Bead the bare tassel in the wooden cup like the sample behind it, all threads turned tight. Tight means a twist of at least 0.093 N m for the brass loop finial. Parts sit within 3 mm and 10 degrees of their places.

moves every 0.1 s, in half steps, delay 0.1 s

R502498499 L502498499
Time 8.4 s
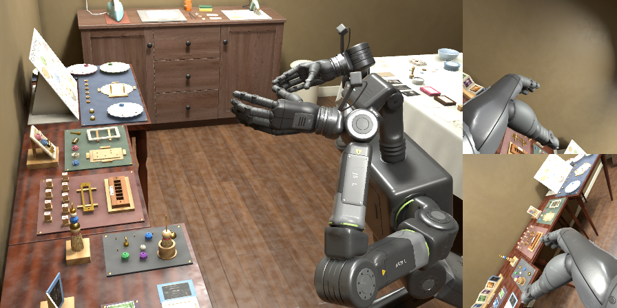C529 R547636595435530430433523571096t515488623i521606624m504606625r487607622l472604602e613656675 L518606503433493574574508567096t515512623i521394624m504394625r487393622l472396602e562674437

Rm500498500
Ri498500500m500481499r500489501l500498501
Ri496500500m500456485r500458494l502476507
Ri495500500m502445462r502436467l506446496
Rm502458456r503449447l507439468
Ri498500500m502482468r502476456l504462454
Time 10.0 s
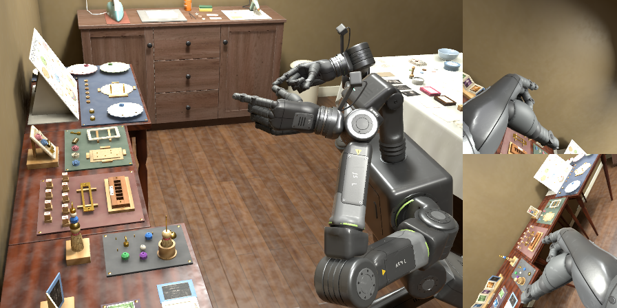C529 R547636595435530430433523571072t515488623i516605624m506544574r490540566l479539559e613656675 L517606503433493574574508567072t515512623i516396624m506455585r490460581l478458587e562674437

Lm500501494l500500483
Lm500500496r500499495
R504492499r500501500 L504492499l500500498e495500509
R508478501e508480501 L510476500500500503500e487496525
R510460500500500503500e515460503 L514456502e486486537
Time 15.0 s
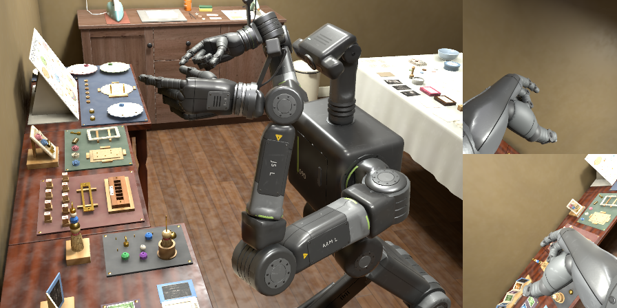C529 R481613566455528415417522551055t515499624i516594625m506544574r490540566l479539559e541626662 L473589473426498567567507574056t515501624i516406625m506456575r490460567l478461560e522666437

R450538465500468510500t500512487i501486483 L508600501490522485500t500487500i500513500
R451540467499468511500t500512484i501489487 L510602503489524486500t500486500i500513500
R452540469499468511500t501509488i502491494 L510604503489526486500t500493500i500505500m500500499r500500499l500500499
R454538470499468508500i500497498 L511602501489526486500t500501500
R455538469501468507500t500503498i500497500 L511604501489524486500t500498500i500502500
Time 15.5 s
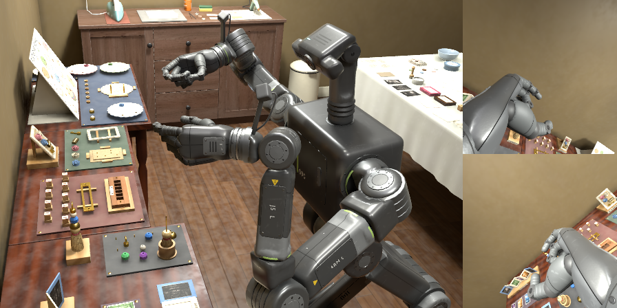C529 R471622559475525406406515529029t516515609i516575608m506544574r490540566l479539559e518648662 L475612474439511578579504561030t515484624i516423625m506456575r490460566l478461560e530685434

R458538469502468509500t500504499i500499500 L511602501489524486500l501500500
R461538470500466510500t500503499i501497499r500500499 L511602504487522487500t500496500
R463536473500466510500i500499500r500499500 L514602505486508488500t500493499i500507499
R465536474502468509500i500497499r500500499 L515602506484494490500t500499500i499500500
R466534476502468509500t500504499i500495498m500500497r500500497l500501498 L516602508483488491500t500495500i500505500
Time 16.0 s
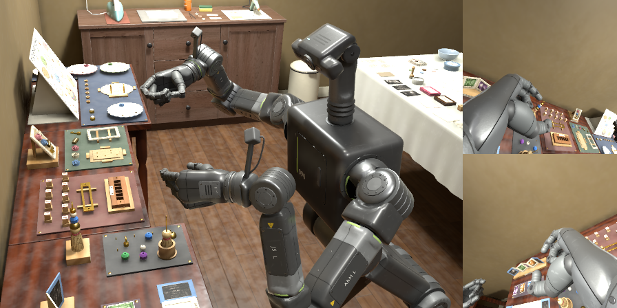C529 R460633551504524403400508498022t516521606i517572607m506544574r490540566l479539559e504672653 L478641476454528585588500547024t515480624i516427625m506456574r490460566l479461559e543702434

R469536476502468509500t500499500i500500499m501500500r500501500l500501500 L516602508481486489500t500502501i500497501m500500501
R470534478503468508500t500500501i499503501m500500501r500500501l500500501 L516602508481486489500t500502500i500498500
R471534477503468508500i499504502 L515602506483486488500
R474534477503466508500 L515602506483486488500
R476538476506468508500 L515602509483486488500
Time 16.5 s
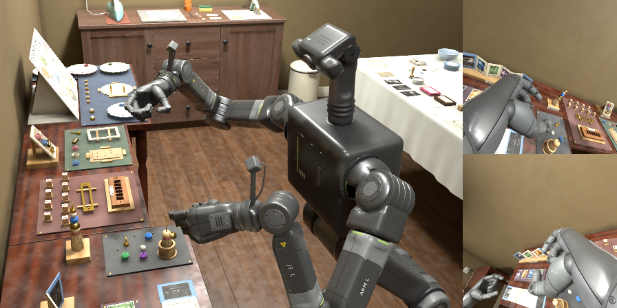C529 R453642546529527408405502470022t516521607i517572608m506544574r490540566l479539560e498682644 L482668477448544574582500558026t515482624i515425625m506456575r490460566l479461559e559715436

R475546474516476510500 L515594509486486488500
R474556470527486515500 L512582506487488490500
R478562469534492517500 L511562504491490492500
R485564471536494517500 L507544502492494493500
R493564478536494520500 L504520502
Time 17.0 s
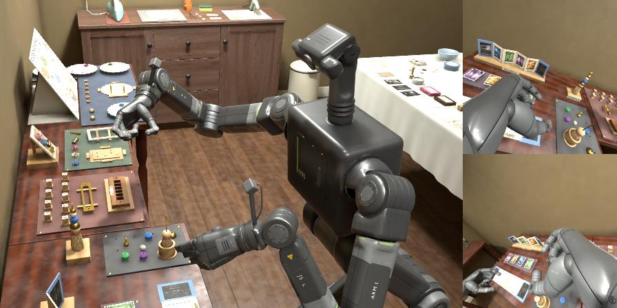C529 R447655540540544420411500455022t516521607i516573608m506544574r490540566l479539560e490685635 L484688479446556563576500565027t515482624i515425625m506456575r490460566l479461559e573723440

R500564480536494520500 L503508500
R510562484536494520500
R519560488536494520500
R525560493534494521500
R532560495534494521500
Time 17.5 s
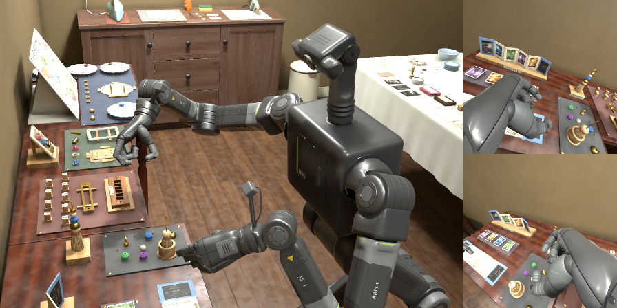C529 R448674537533575442414500450022t516521607i516573608m506544574r490540566l479539560e487683632 L484691479446558561575500566027t515482624i515425625m506456575r490460566l479461559e574724441

R537562499536494523500
R540560499536494523500
R538560500534494521500
R539562498534494521500
R539562498533494522500
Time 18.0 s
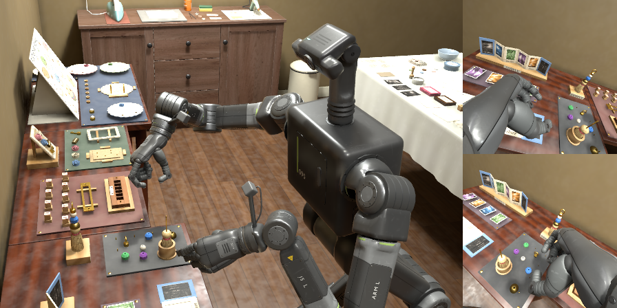C529 R456691537520593469416500445022t516521607i516573608m506544574r490540566l479539560e487683633 L484691479446558561575500566027t515482624i515425625m506456575r490460566l479461559e574724441

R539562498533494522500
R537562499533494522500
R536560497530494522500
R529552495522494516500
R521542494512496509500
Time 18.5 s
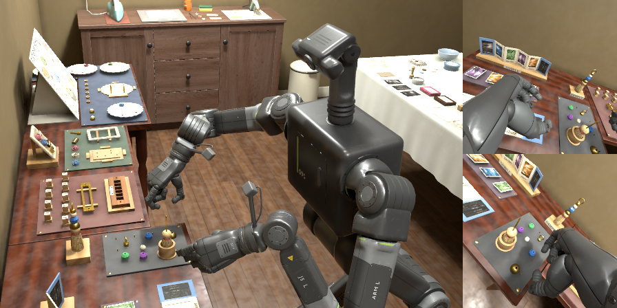C529 R464707538502600496419500441022t516521607i516573608m506544574r490540566l479539560e486686629 L484691479446558561575500566027t515482624i515425625m506456575r490460566l479461559e574724441

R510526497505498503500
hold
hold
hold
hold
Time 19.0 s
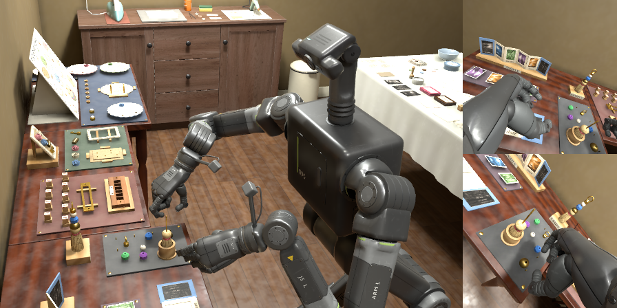C529 R466712538500600500420500440022t516521607i516573608m506544574r490540566l479539560e486688627 L484691479446557561575500566027t515482624i515425625m506456575r490460566l479461559e574724441

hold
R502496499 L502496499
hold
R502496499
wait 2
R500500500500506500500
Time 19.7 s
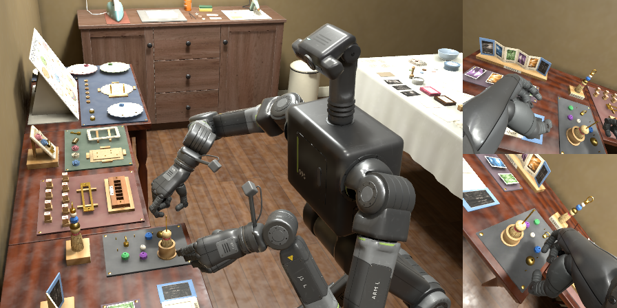C529 R466711537500600500420500440022t516521607i516573608m506544574r490540566l479539560e486688627 L484691479446557561575500566027t515482624i515425625m506456575r490460566l479461559e574724441

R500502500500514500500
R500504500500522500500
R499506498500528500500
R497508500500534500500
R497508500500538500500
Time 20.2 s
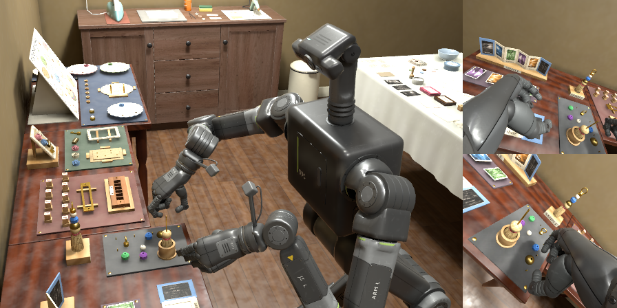C529 R465712537500600500413500451022t516521607i516573608m506544574r490540566l479539560e485690624 L484691479446557561575500566027t515482624i515425625m506456575r490460566l479461559e574724441

R497508500500540500500e481496469
R496510498500542500500e474478470
R494510499503542500500e471468472
R496508498502540499500e474470470
R497508500500540500500e474472470
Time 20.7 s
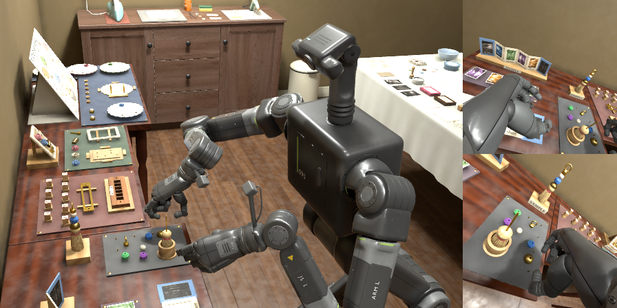C529 R464715537500600500401500487022t516521607i516573608m506544574r490540566l479539560e480688617 L484691479446557561575500566027t515482624i515425625m506456575r490460566l479461559e574724441

R497510500500540500500e475472469
R496510501501540502500e476472466
R496508501500542500500e477470464
R497508500500540500500e478464466
R497508500500540500500e476450466
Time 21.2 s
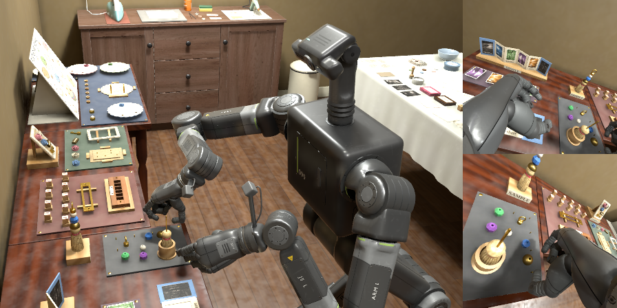C529 R463718537500600500403500522022t516521607i516573608m506544574r490540566l479539560e474681609 L484691479446557561575500566027t515482624i515425625m506456575r490460566l479461559e574724441

R496508501500540500500e477442464
R496510501500542500500e479446463
R496508498500540500500e483454462
R497508500500536500500e489466463
R496514498500526500500e492472473
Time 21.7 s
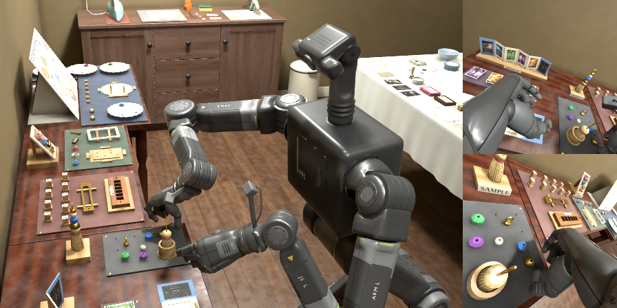C529 R461721537500600500416500554022t516521607i516573608m506544574r490540566l479539560e469669601 L484691479446557561575500566027t515482624i515425625m506456575r490460566l479461559e574724441

R495522497500516500500e494480479
R498518497e497490490
hold
hold
hold
hold
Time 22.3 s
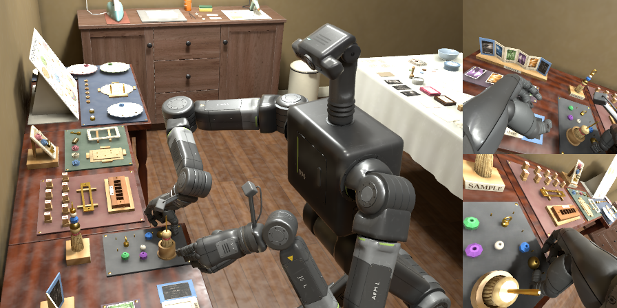C529 R460724536500600500422500562022t516521607i516573608m506544574r490540566l479539560e468665596 L484691479446557561575500566027t515482624i515425625m506456575r490460566l479461559e574724441

hold
R502510499e498490494
R502522499e497486490
R500524497e497488490
R500520500e498490491
Re499494496
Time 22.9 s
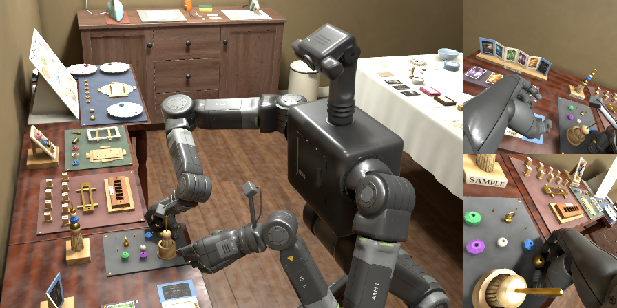C529 R460729536500600500422500562022t516521607i516573608m506544574r490540566l479539560e467663595 L484691479446557561575500566027t515482624i515425625m506456575r490460566l479461559e574724441

R503504500
hold
hold
Rt501505500i500495501
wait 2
Ri501495500
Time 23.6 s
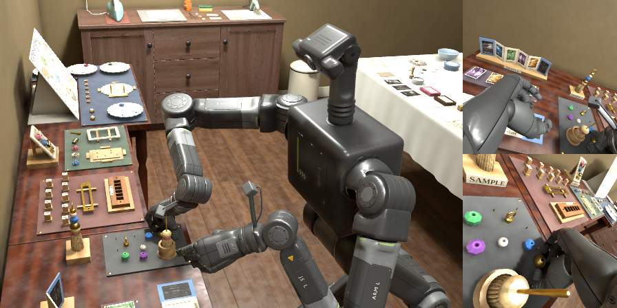C529 R460729536499600500422499562017t517524606i517569607m506544574r490540566l479539560e467662594 L485691479446557561575500566027t515482624i515425625m506456575r490460566l479461559e574724441

hold
Rt500502500i500495500
Rt500503500i500496501
Ri500496501
Ri500496501
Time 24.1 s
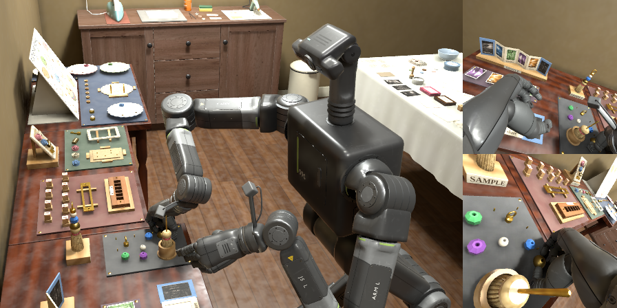C529 R460729536499600500422500562011t517527606i518564607m506544574r490540566l479539560e467662594 L485691479446557561575500566027t515482624i515425625m506456575r490460566l479461559e574724441

Rt500501499i500499499m500500499r500500499l500500499
Rt501503499i501497499m500500497r500500497l501500497
hold
R504498502t501504499i501496499m500500497r500500497
R501490502t500503499m500500497r500500497l500500497e499486498
R501480502e499474498
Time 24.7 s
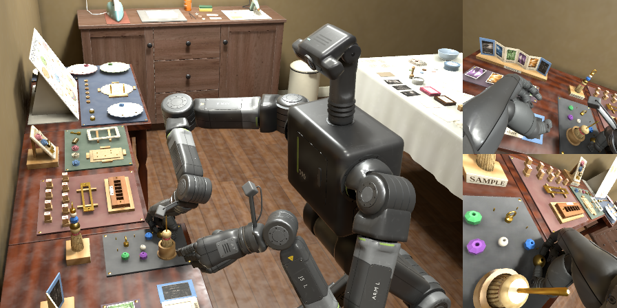C529 R460729536499600500422500562010t518529606i518564608m506544571r490540563l479539557e467662594 L485691479446557561575500566027t515482624i515425625m506456575r490460566l479461559e574724441

R500470500500498500500i500495498m500500497r500500497e499466498
R506458495500492500500m500500497r500501497l501501498e499452496
R512444486500488500500e500430487
R520424474500482500500m500500497e504406476
R528410461500478500500m500501498r500501499l500501499e511392466
